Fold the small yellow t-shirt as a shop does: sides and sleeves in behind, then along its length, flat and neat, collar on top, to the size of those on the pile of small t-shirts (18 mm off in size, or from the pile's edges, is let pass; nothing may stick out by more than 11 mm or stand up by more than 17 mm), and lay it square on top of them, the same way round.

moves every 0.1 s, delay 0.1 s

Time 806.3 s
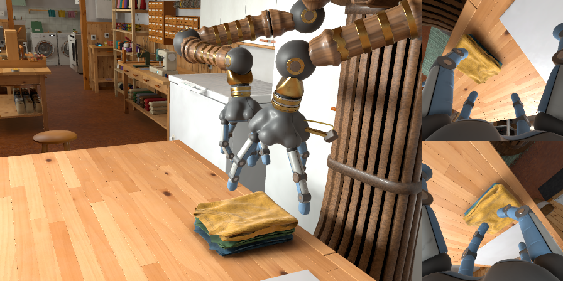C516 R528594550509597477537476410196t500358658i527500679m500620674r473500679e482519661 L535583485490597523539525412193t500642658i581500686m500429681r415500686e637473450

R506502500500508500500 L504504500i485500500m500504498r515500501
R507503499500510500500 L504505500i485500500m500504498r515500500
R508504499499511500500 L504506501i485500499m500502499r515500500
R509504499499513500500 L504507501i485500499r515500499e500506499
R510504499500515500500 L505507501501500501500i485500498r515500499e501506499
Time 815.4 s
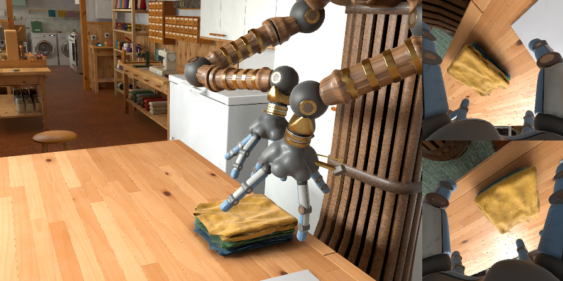C516 R539604546482597482431474432196t500390679i646500657m500610679r355500658e492541644 L544601490488596527540529413195t500610679i644500659m500390678r354500658e642484448

R491491504500487500500 L504489490499501500500
R492491505500487499500 L503490492
R491491505500487500500e491483513 L502490494500500500500i503500497
R491491505500487500500 L501491495
R491491504500487500500 L501491496
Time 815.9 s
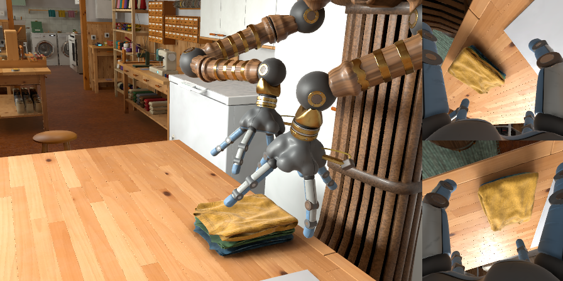C516 R534599548486597478449474418196t500390679i646500657m500610679r355500658e487533651 L545596486488596527539529413195t500610679i644500660m500390678r354500657e646481448

R491491504500486500500 L501491497e501497500
R491490504500486500500 L500491497e498495501
R490490505500487499500 L500491498
R491491505500487499500 L500491498
R491491504500487500500 L500491499
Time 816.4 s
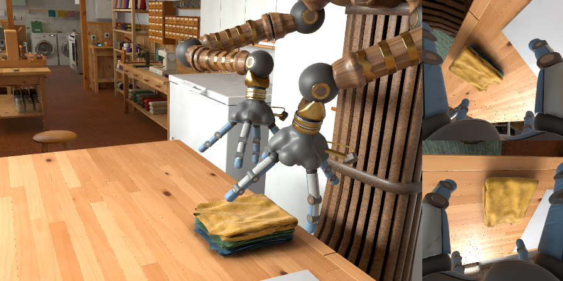C516 R529595549493597476472475407196t500390679i646500657m500610679r355500658e484526658 L545591483488596527539529413195t500610679i644500660m500390678r354500657e647478448

R492491504500487500500e496484509 L500492499
R491491504500487500500 L500493498501500501500
R490491504500487500500 L500493498
R491491504500487500500 L500493499500500500500
R491491505501486500500 L499492499
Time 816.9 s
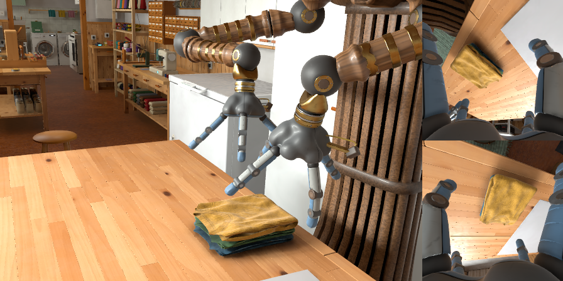C516 R524589551500597475499475403196t500390679i646500657m500610679r355500658e482518664 L545587482487595527539530413195t500610679i644500660m500390678r354500657e649477448

R491491505501486500500 L499492500
R491491504500487500500 L500492500
R492491504500488500500 L501493500
R493492504500488500500e498490506 L501494500
R493493503500489500500e498490504 L500495500501500500500
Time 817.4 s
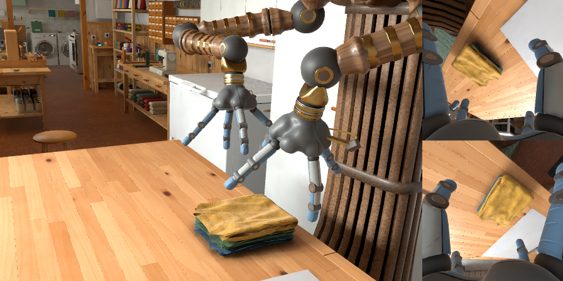C516 R520585553505597477521476405196t500390679i646500657m500610679r355500658e481512667 L545584481488595527539530413195t500610679i644500660m500390678r354500657e649475449

R493493503500491500500 L499495500
R495494503500492500500 L500496501
R496495503500493500500 L500497501e497498500
R497496503500495500500 L500497502e497499500
R497497502500496500500 Le497500500
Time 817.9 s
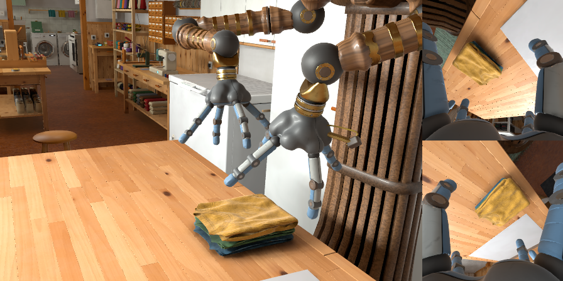C516 R517582553509597478536476410196t500390679i646500657m500610679r355500658e480509669 L544582480487595528539531413195t500610679i644500660m500390678r354500657e649475449

R498498502500497500500
L501499501
R500499501500499500500 L501499501
hold
hold
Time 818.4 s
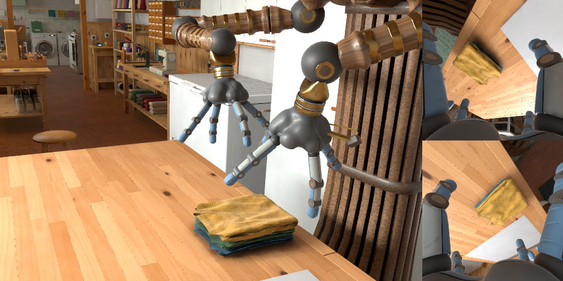C516 R516581554510597478540476412196t500390679i646500657m500610679r355500658e480508669 L544581480488595528539531413195t500610679i644500660m500390678r354500657e650474449

R501500502
hold
hold
hold
hold
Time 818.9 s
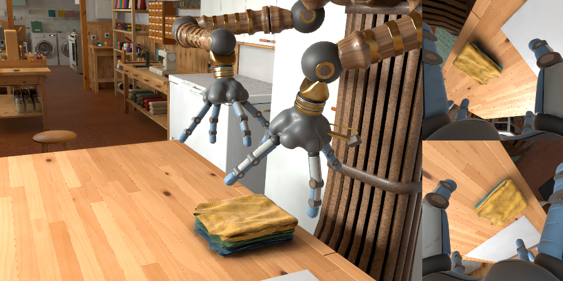C516 R516581554510597478540476411196t500390679i646500657m500610679r355500658e480508669 L544581480488595528539531413195t500610679i644500660m500390678r354500657e649474449

hold
hold
hold
hold
hold
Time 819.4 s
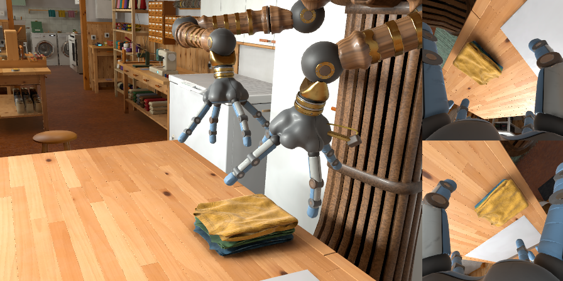C516 R516581554510597478540476411196t500390679i646500657m500610679r355500658e480508669 L544581480488595528539531413195t500610679i644500660m500390678r354500657e649474449

done
